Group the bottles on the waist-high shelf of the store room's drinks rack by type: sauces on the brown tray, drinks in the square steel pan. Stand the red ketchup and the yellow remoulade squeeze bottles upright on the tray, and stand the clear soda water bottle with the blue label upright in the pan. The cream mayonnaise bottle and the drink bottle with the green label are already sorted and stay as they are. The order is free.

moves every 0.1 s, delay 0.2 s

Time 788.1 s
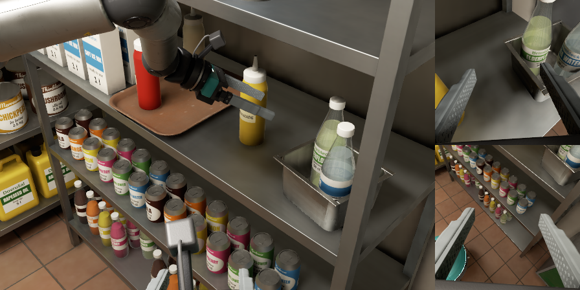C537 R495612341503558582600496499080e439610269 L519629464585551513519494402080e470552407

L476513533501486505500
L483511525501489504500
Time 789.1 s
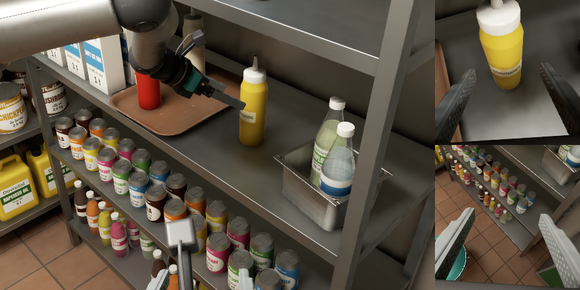C537 R495612341503558582600496499080e439610269 L505638486570560538547500412080e471557414

L528517516e501515516
L528516515e502521511
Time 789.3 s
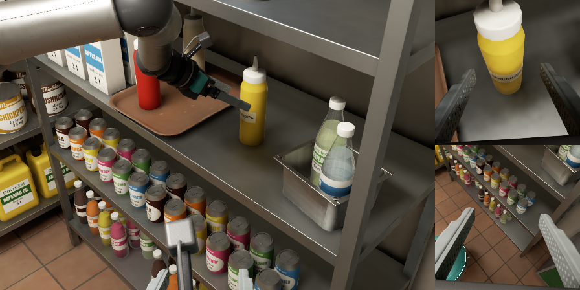C537 R495612341503558582600496499080e439610269 L509641489570560538547500412080e471559416

L524513511500500500497e502523505
L517510508e501518504
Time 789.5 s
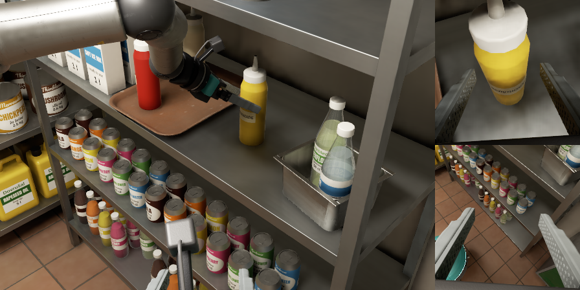C537 R495612341503558582600496499080e439610269 L514644492570560538547500412080e471561418

L511507506500500500497e500511504
L506503503e500505503
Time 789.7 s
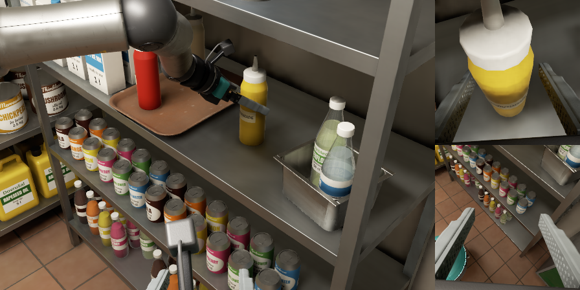C537 R495612341503558582600496499080e439611269 L520647495570560538547500412077e472568420

L501501501500500500497e500501500
Le500500500
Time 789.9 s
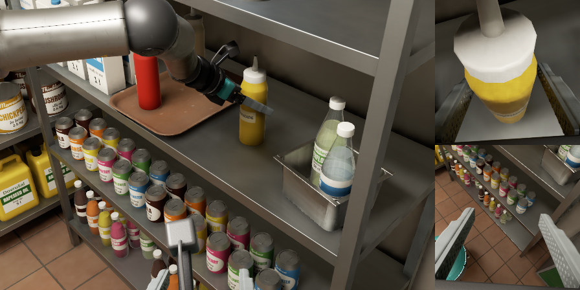C537 R495612341503558582600496499080e439610269 L521648496570560538547500412074e472569421

L500500499500500500497
hold
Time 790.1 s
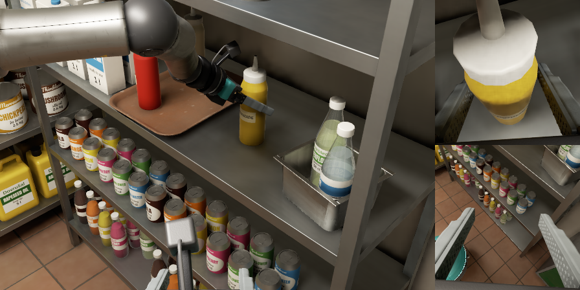C537 R495612341503558582600496499080e439610269 L521648496570560538547500412071e472569421

L500500499500500500497
L500500500
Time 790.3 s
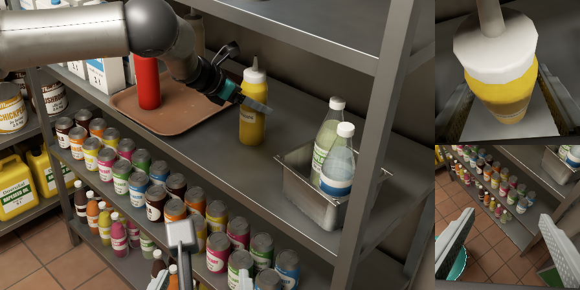C537 R495612341503558582600496499080e439611269 L521648496570560538547500412068e472569421

L500500499500500500497
hold
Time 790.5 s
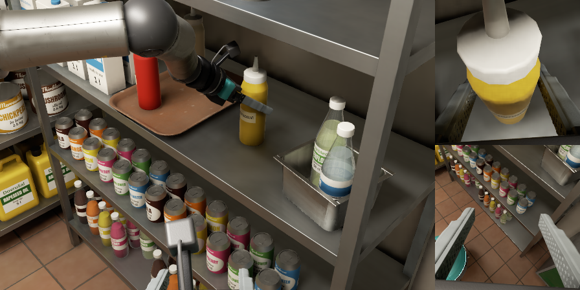C537 R495612341503558582600496499080e439611269 L521648496570560538547500412065e472569421

L501500499500500500497
hold
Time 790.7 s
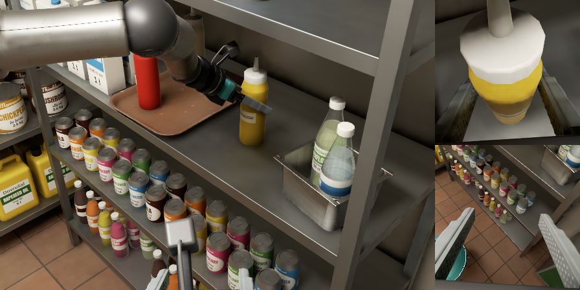C537 R495612341503558582600496499080e439611269 L521648496570560538547501412062e472569420

L501501500499500500497
hold
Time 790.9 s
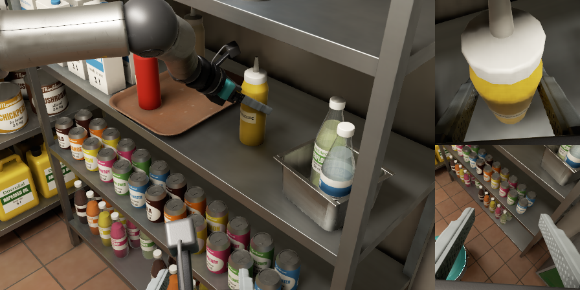C537 R495612341503558582600496499080e439611269 L521648496570560538547501412061e472569420

hold
L500500499
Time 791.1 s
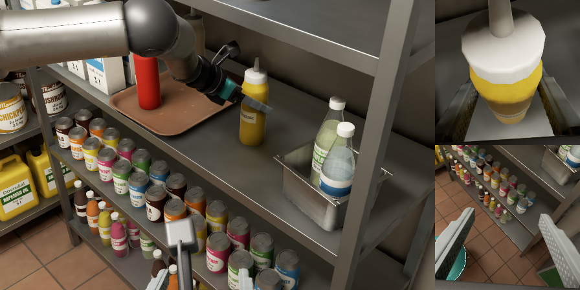C537 R495612341503558582600496499080e439611269 L521648496570561538547500412061e472569421

hold
L500499499
L500494501
L497487503500499499500
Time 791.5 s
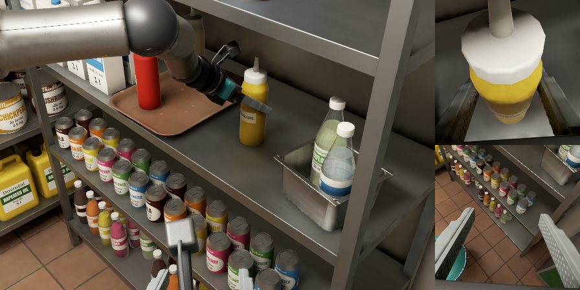C537 R495612341503558582600496499080e439611269 L521648496570561538547500412060e472569421

L488481512501497499500
L477480520501494500497
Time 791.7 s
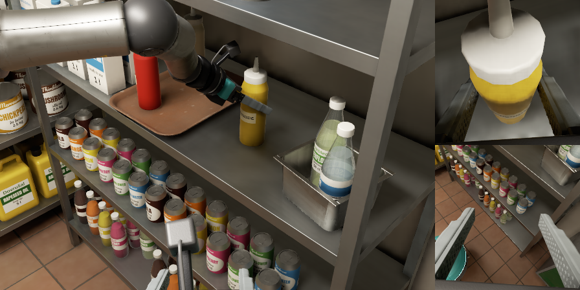C537 R495612341503558582600496499080e439611269 L521647495570561537547500412060e472569421

L467482529500492500500e496485514
L462485532500491500500e495487518
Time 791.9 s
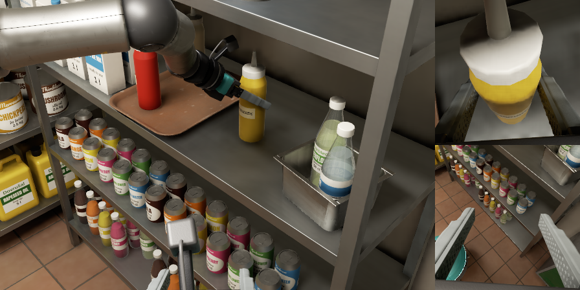C537 R495612341503558582600496499080e439611269 L517643498569560540550500413060e471565421

L459488535500490500500e495492518
L459491534500490500500e494496520
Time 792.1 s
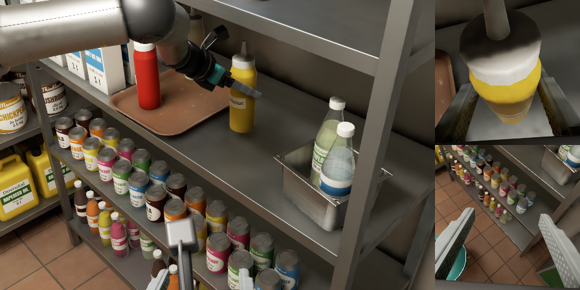C537 R495612341503558582600496499080e439610269 L510639505567560544555500417060e470562425

L460496535501490500500e493500523
L460502533501491500500e493505523
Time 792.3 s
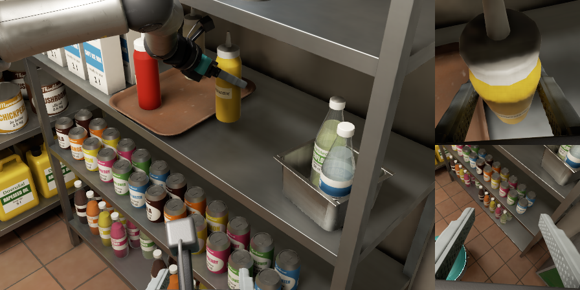C537 R495612341503558582600496499080e439610269 L503638510564561547560500420060e469561427

L464507530500491500500e493508522
L470511524500492500500e494510518
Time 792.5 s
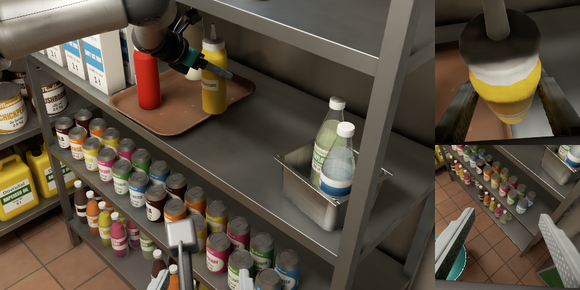C537 R495612341503558582600496499080e439610269 L494637517560560552565500424060e468561432

L479511517500494500500
L485508510500496500500
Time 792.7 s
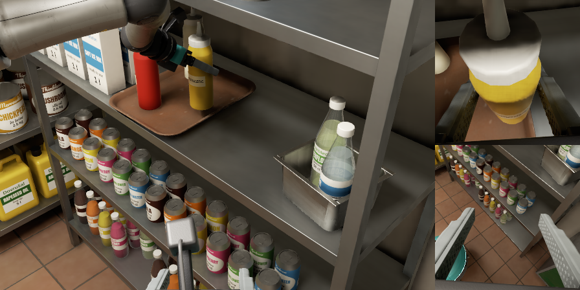C537 R495612341503558582600496499080e439610269 L485639525556560557571500430060e466564439

L494503504
L498500501
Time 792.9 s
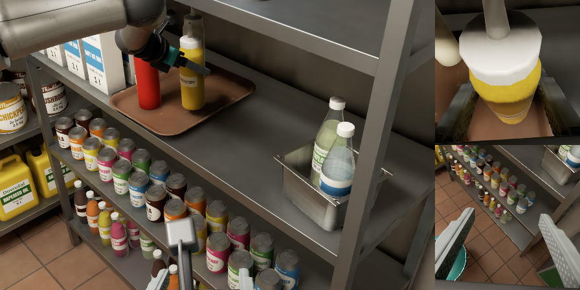C537 R495612341503558582600496499080e439610269 L481642528554560559574500432060e465565440

hold
hold
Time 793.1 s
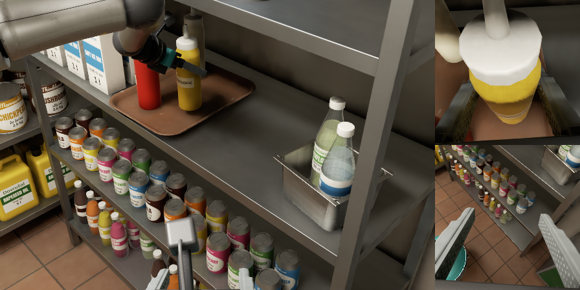C537 R495612341503558582600496499080e439610269 L479643529553560559575500433060e465567441

L499504499
L499510499
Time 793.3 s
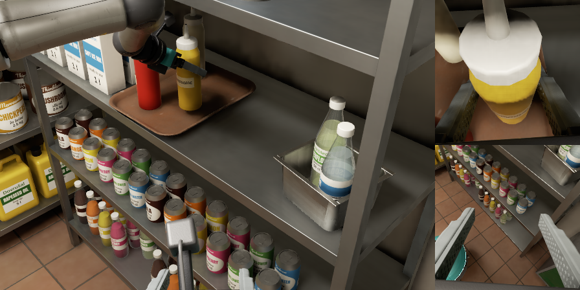C537 R495612341503558582600496499080e439610269 L479643529553560559575500433060e465567441

L499511500
L499507501
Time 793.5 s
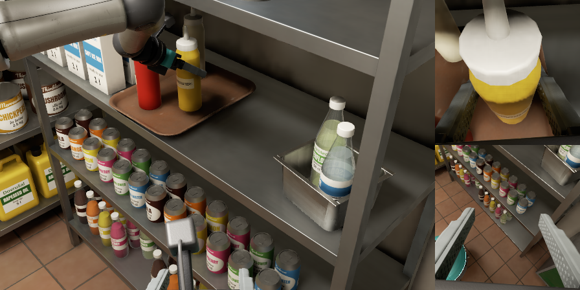C537 R495612341503558582600496499080e439610269 L479644529553560559575500433060e465567441

hold
L499501498
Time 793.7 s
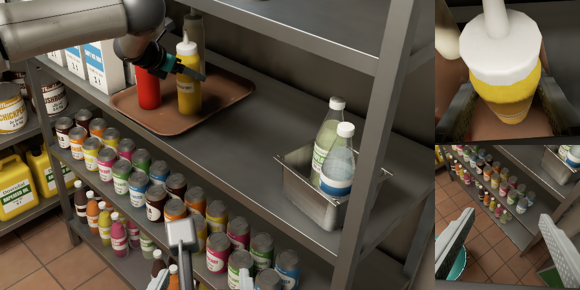C537 R495612341503558582600496499080e439610269 L479647529553560560575500433060e465570441

hold
hold
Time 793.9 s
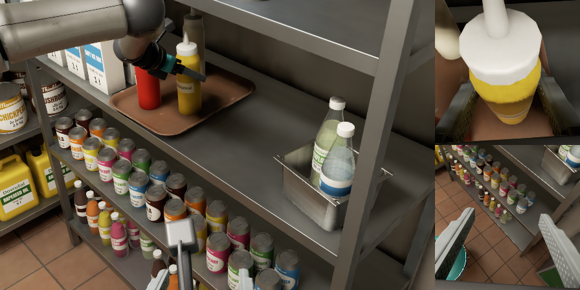C537 R495612341503558582600496499080e439610269 L479647529553560560574500433060e464570442

L500500499
L500500500499500500513
hold
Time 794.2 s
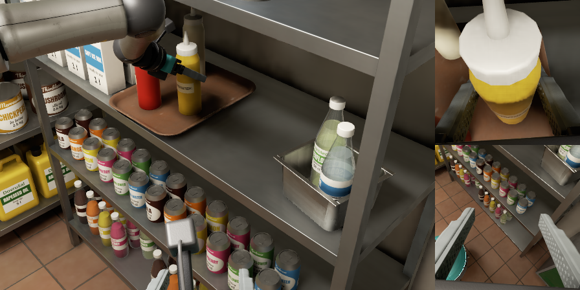C537 R495612341503558582600496499080e439610269 L479647529553560560574501433060e465570441

L500500500
hold
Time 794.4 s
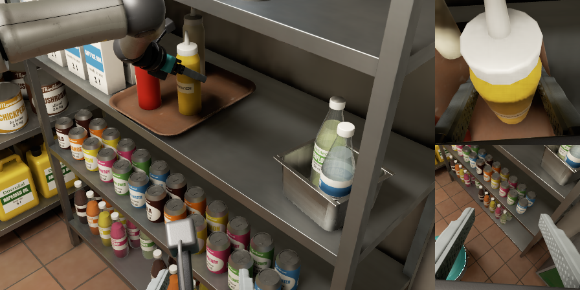C537 R495612341503558582600496499080e439610269 L479647529553560559574500433071e465570442

L499499499
L495497495
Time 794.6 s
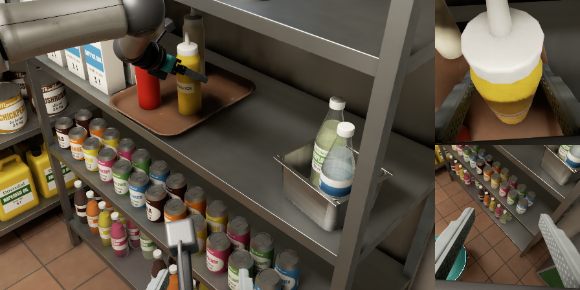C537 R495612341503558582600496499080e439610269 L479647529553560559574500433073e464570442

L490494489e502492495
L482488481e504487490
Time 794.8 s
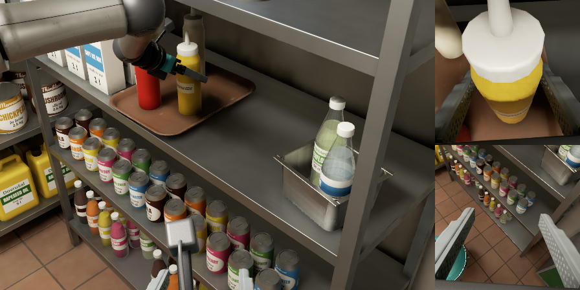C537 R495612341503558582600496499080e439610269 L479646528553560559574500433073e464570442

L475482474500500500507e504482487
L471478472498501501500e502477489
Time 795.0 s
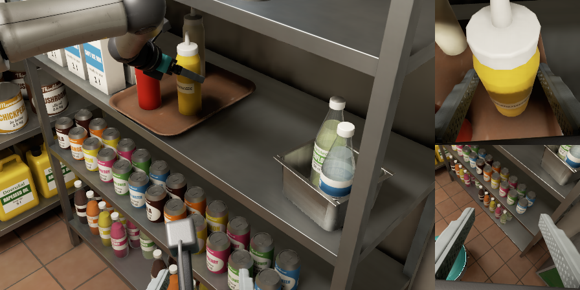C537 R495612341503558582600496499080e439610269 L475644524553561559574500433073e466567439

L470476471496502502500e499475492
L470476471498501501500e500478490
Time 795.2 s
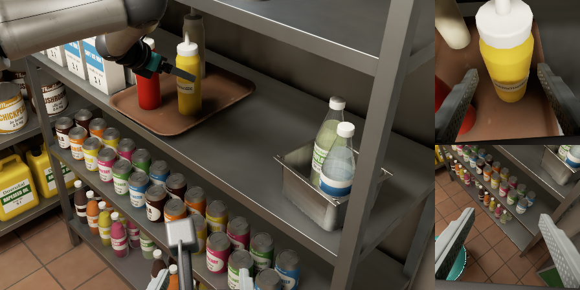C537 R495612341503558582600496499080e439610269 L470641519553561559574500433078e466565438

L471478470501500500500e501484488
L474481473503500499500e501489491
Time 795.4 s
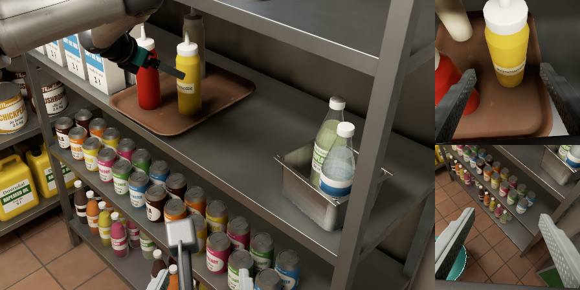C537 R495612341503558582600496499080e439610269 L464635513553563557574499432080e466559436

L478484477502499499500
L484488484501499499500
